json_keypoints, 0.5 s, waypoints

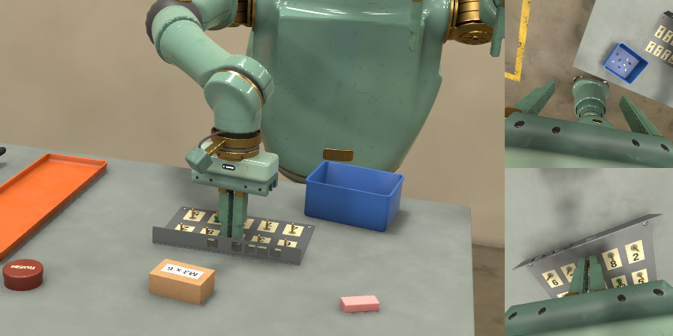R 670 -176 17, 0 0 -100, -31 -95 0, 6. L 495 132 268, 0 0 -100, 0 -100 0, 110. Camera 1747 -117 522, -94 -3 -35, -5 100 6
{"right": {"points": [670.6, -176.3, 137.0, 674.4, -163.6, 17.0, 666.5, -188.2, 16.9]}, "left": {"points": [495.5, 131.9, 387.9, 495.4, 66.9, 267.9, 495.3, 196.9, 267.8]}}

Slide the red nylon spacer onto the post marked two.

{"right": {"points": [670.2, -177.3, 154.1, 673.2, -167.1, 34.2, 667.0, -186.5, 34.1]}, "left": {"points": [495.3, 131.8, 387.9, 495.3, 66.8, 267.9, 495.2, 196.8, 267.9]}}
